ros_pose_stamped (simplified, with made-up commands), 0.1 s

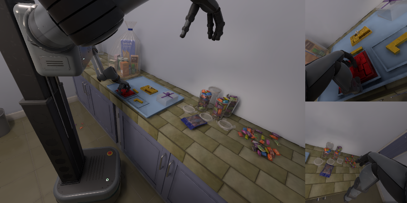R 566 -205 1292, 1 0 -100, 100 0 1, 96, tips 17 -11 123, 29 104 124, 6 105 125, -18 105 121. L 289 294 779, -2 1 -100, -75 -66 1, 17, tips 17 -23 108, 26 -68 109, 6 -45 64, -14 -43 56. Base. Camera 304 -714 1345, 19 82 -54, 98 -17 8
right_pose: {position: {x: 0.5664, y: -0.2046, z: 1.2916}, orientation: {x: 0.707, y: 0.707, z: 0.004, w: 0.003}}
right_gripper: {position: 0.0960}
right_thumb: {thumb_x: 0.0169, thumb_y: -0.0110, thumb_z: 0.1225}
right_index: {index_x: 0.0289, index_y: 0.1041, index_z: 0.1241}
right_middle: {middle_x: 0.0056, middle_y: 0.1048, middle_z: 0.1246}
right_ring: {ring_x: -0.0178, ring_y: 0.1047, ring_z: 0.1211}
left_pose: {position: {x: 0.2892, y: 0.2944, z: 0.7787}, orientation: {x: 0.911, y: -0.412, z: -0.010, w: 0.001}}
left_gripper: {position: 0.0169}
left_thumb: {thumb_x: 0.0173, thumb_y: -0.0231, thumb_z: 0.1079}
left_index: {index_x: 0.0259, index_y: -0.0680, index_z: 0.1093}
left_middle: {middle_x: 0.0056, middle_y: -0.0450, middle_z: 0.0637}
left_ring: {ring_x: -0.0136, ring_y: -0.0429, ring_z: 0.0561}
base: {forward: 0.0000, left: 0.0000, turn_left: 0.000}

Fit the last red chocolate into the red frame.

right_pose: {position: {x: 0.5665, y: -0.2047, z: 1.2915}, orientation: {x: 0.707, y: 0.707, z: 0.004, w: 0.002}}
right_thumb: {thumb_x: 0.0170, thumb_y: -0.0113, thumb_z: 0.1233}
right_index: {index_x: 0.0289, index_y: 0.1040, index_z: 0.1242}
right_middle: {middle_x: 0.0056, middle_y: 0.1043, middle_z: 0.1251}
right_ring: {ring_x: -0.0180, ring_y: 0.1048, ring_z: 0.1211}
left_pose: {position: {x: 0.2891, y: 0.2945, z: 0.7787}, orientation: {x: 0.911, y: -0.413, z: -0.010, w: 0.001}}
left_gripper: {position: 0.0015}
left_thumb: {thumb_x: 0.0179, thumb_y: -0.0276, thumb_z: 0.1060}
left_index: {index_x: 0.0249, index_y: -0.0620, index_z: 0.1072}
left_ring: {ring_x: -0.0135, ring_y: -0.0430, ring_z: 0.0561}
base: {forward: 0.0002, left: 0.0000, turn_left: 0.000}
